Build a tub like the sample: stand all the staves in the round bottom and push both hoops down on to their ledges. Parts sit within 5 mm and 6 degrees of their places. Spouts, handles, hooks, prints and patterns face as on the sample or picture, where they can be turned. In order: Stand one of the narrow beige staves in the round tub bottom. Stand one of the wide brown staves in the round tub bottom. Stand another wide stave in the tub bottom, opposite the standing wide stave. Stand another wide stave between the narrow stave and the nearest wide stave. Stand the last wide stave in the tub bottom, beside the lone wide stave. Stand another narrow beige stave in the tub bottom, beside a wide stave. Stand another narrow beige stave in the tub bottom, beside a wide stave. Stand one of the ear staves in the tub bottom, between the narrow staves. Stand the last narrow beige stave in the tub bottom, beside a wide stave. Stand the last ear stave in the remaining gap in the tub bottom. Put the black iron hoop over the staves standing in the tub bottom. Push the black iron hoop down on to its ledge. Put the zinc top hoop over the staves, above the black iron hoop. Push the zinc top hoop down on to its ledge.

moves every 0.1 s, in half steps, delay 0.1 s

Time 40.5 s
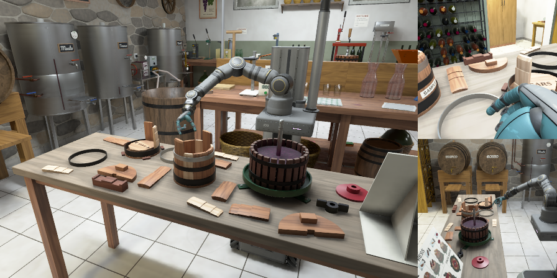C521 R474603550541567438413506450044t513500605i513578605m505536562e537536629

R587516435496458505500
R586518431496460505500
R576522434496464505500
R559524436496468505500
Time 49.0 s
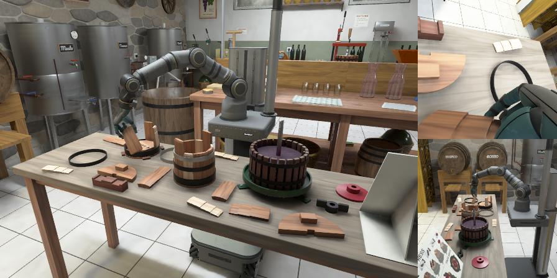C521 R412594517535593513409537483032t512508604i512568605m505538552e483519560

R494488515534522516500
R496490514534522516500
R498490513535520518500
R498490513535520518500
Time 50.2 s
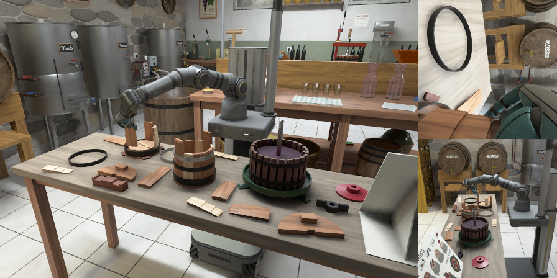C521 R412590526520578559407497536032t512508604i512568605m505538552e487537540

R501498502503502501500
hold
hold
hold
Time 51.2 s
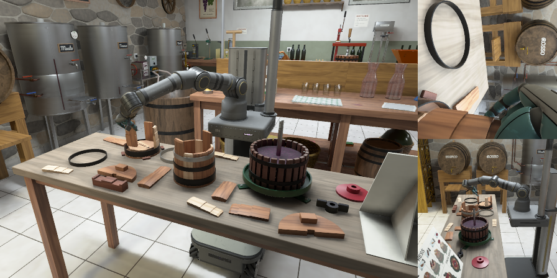C521 R412590526520577561407495537032t512508604i512568605m505538552e487539539

hold
hold
R500510500496498502500
R502518499495496503500
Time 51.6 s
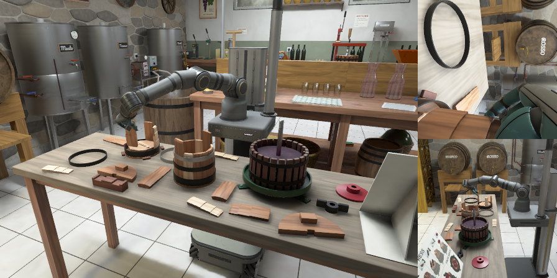C521 R412590526520577560407495537032t512508604i512568605m505538552e487539539

R502522499
R502518499
R500518500
R500518500
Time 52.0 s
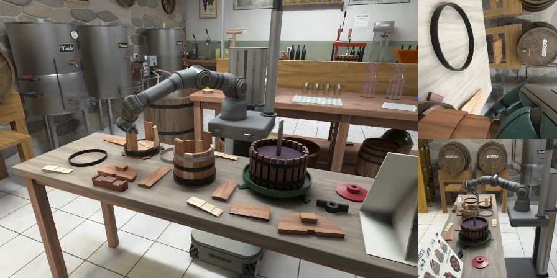C521 R412594526518579559407495535032t512508604i512568605m505538552e488537539

R500520500
R500522500
R500522500
R500520500
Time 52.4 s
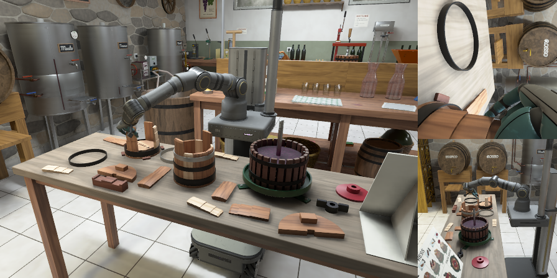C521 R412598526518579559407495535032t512508604i512568605m505538552e487539539

R500518500
R500516500
R500510500
R500504500
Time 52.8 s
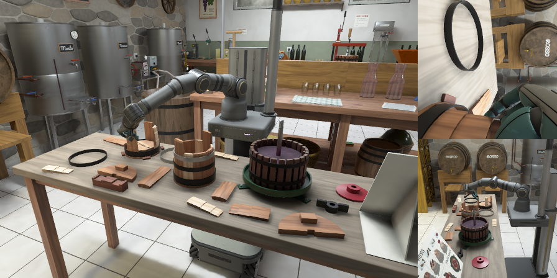C521 R412602526518579559407495535032t512508604i512568605m505538552e487541538

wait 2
Rt500509500i501492500
R499500498t501500500i501500500
Rt500499500i500501500
Rt500499500i500501500
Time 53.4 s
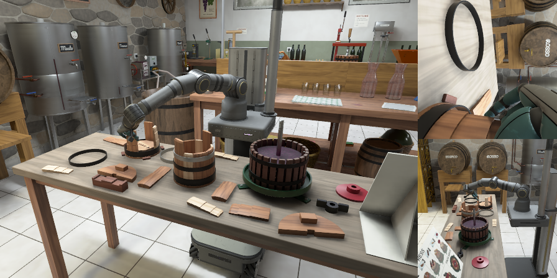C521 R412602526518579559407495535033t512507605i512569605m505538552e487542538

Rt500498500i500502500
Rt500498500i500502500
Rt500492500i500509500m500499504
Rt500494500i500507500m500499505
Rt500497500
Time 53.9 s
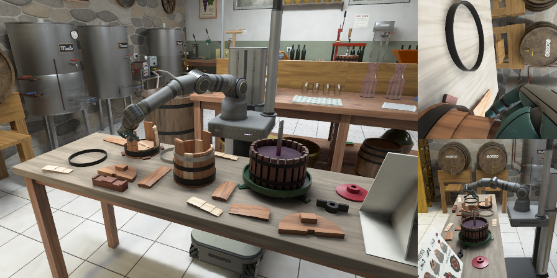C521 R412602526518579559407495535039t512503605i512573605m505537553e487542538

Rt501501500m500500505
Rm500500505
R499498498
R496494488500498500500m500500503
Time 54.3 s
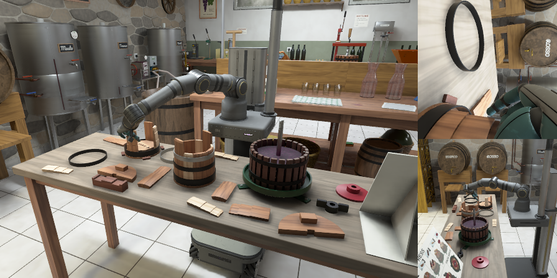C521 R412602526518579559407495535044t512500605i512578605m505536559e487542538

R488488474
R485484463499496498500
R491484457496492497500
R505488450489482492500
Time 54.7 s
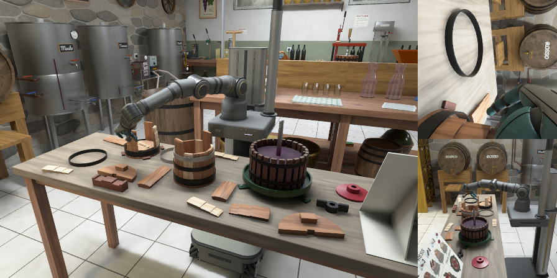C521 R410601523518579559406495535044t513501605i512578605m505536562e485550538

R522490436483472489500
R539492416479464486500
R550494403479462486500
R555494395479464486500
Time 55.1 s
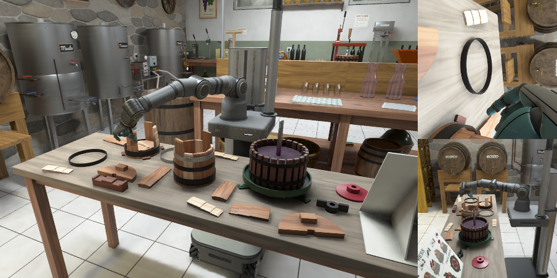C521 R413599510514583554402504519044t513501605i512578605m505536562e488546536

R558494393479464486500
R560496397479464486500
R562496401478464485500e518480495
R563496407478464485500
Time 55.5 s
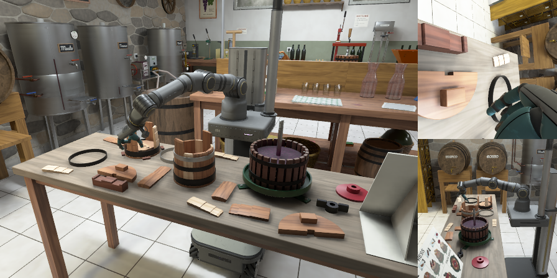C521 R424598490509588546401514494044t513501605i512578605m505536562e493540533

R563496411476466486500
R565496415476466486500
R565496419478466485500
R567498423478466485500
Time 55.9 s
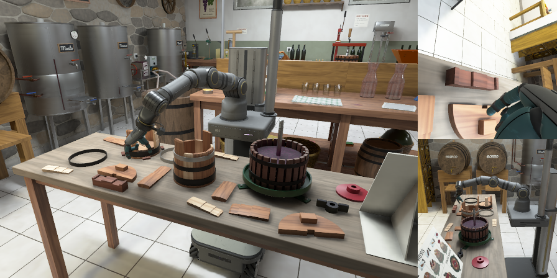C521 R436598472509593535407520469044t513501605i512578605m505536562e496536532

R568498427476466486500
R569498431475466484500
R571498434475466484500
R575498437475466484500
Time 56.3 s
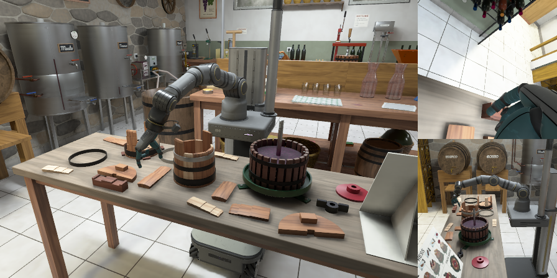C521 R449598458511597523419523447044t513501605i512578605m505536562e499533532

R580500441474468482500
R582500446474468482500
R586500449474470482500
R593500454474470482500
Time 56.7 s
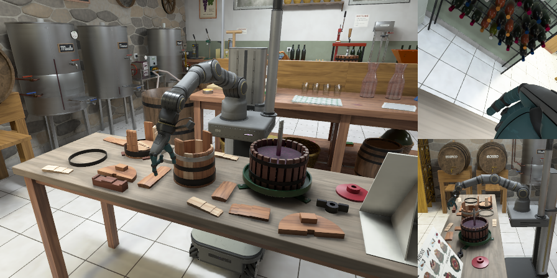C521 R464598446518598511435521427044t513501605i512578605m505536562e499530533

R601502459472470481500
R610504468472472481500
R616506478473474480500
R619508493476478481500e486482521
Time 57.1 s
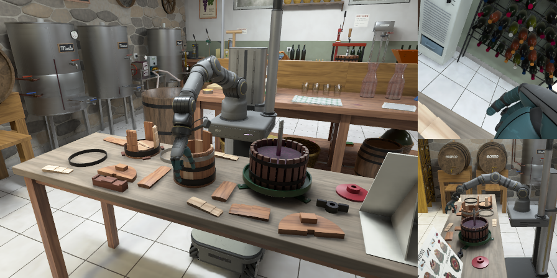C521 R484598438528596499452513413044t513501605i512578605m505536562e499527535

R619512506478482480500
R617514519479486482500
R607520522483488484500
R586530517486492487500
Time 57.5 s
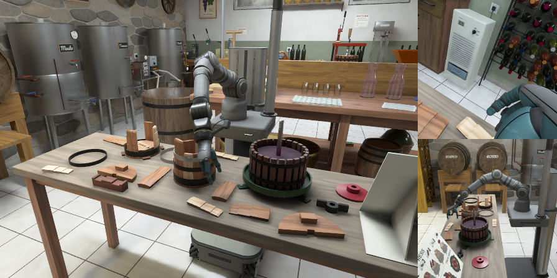C521 R506600437540591489465504407044t513501605i512578605m505536562e497524539

R558530507489496488500
R529520503
R510508501
hold
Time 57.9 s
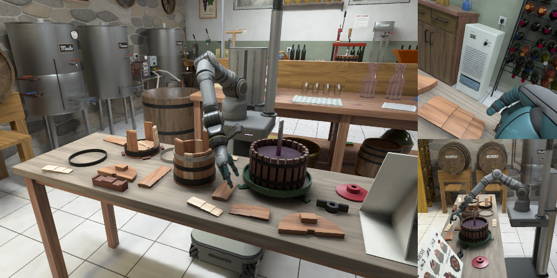C521 R519605439547587484468500405044t513501605i512578605m505536562e496524539

hold
hold
R506512477
R516528453500498500500
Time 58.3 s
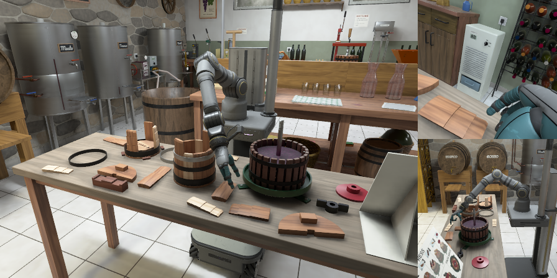C521 R520605440547587484468500405044t513501605i512578605m505536562e496524539

R525544432
R525550428
R520554444
R511556469
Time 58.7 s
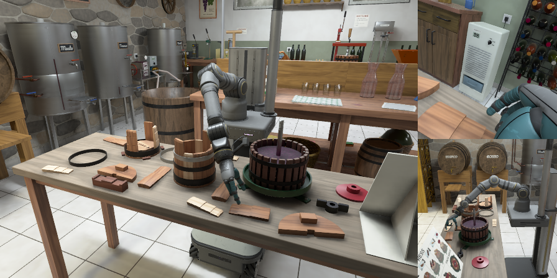C521 R524613427548587485469500405044t513501605i512578605m505536562e501535530

R505548488
R501536497
R500520500
hold
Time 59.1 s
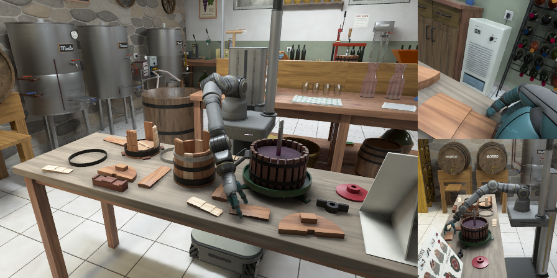C521 R525622425548587485469500405044t513501605i512578605m505536562e503545526

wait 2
Rt500504500i501495500
hold
Ri500495500
Rt500504500i500494500
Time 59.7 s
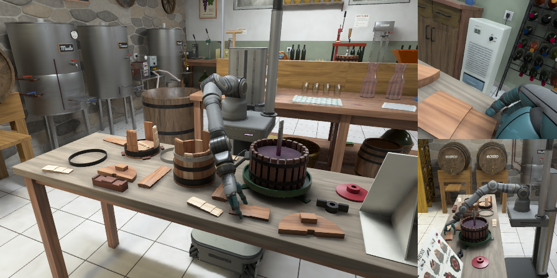C521 R525623425547587484469500405039t513503605i513574605m505536562e503545526

Ri500494500
Rt500503500i500495500
Rt500499500i500499500
Rt500506500i500493500m500500499
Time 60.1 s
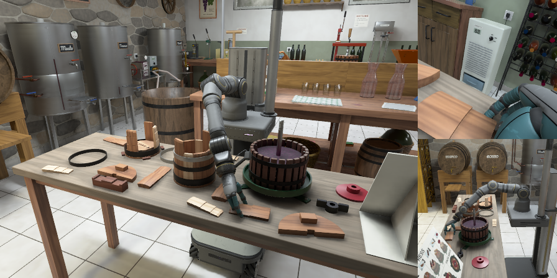C521 R525623425547587484469500405035t513505605i513569605m505536562e503545526

Rt500513500i501487499m500500497
Rt501518499i502484498
Rm500500497
Rt501518498i501483497m500500497
hold
Rm500500497
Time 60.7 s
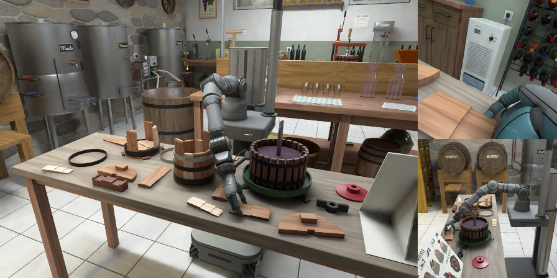C521 R525623425547587484469500405032t513508605i513568605m505536559e503545526

hold
hold
R499468498500498504500m500500498
R503436496500496509500
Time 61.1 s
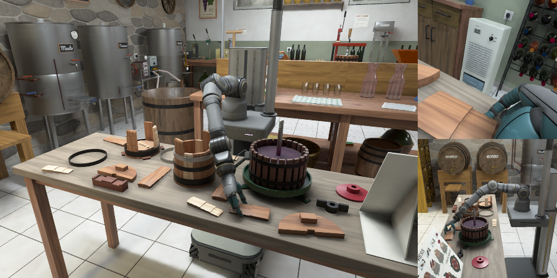C521 R525622425547587484469500405031t513508605i512567605m505536556e503545526

R509400491499492519500
R516384487498490526500m500501498
R521374484497490529500
R525372484498488530500
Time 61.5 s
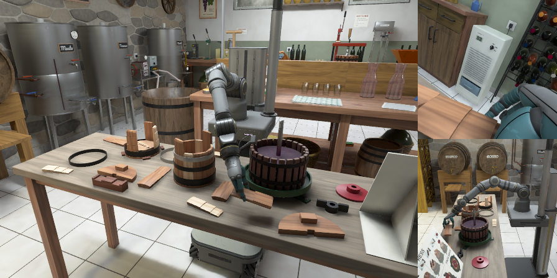C521 R527605423537592486474495403032t513508605i512567605m505537554e508534527

R531372486497488533500
R534376486497486536500
R536384492496486539500
R536396494497484540500
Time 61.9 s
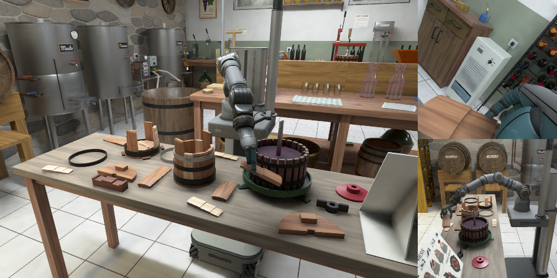C521 R532581420517598486484489402032t513508605i512567605m505538553e519523529

R538410498498484542500
R537424501498484542500
R537438505497486540500
R535452506496486539500
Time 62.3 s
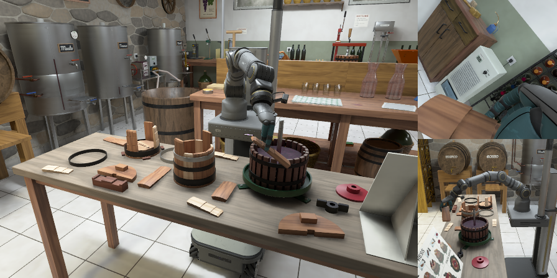C521 R539565420492598485498485401032t513508605i512567605m505538553e528519530

R523470506498490526500
R509486504499496512500
hold
hold
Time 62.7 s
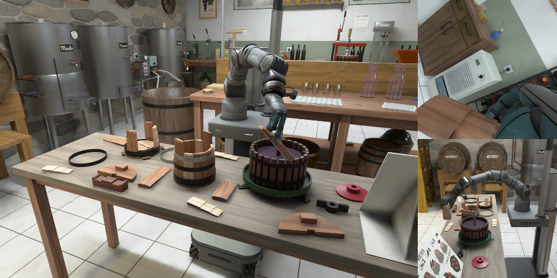C521 R542560420478596483506484402032t513508605i512567605m505538553e534518531

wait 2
B499497500
B496491500
R496498502 B494484500
Rt500517498 B491478500
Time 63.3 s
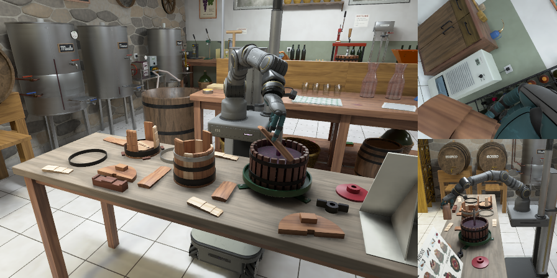C521 R541560421478596483506484402032t513508605i512567605m505538553e532518533

B489472500
B487466500
B485460501
B482455501
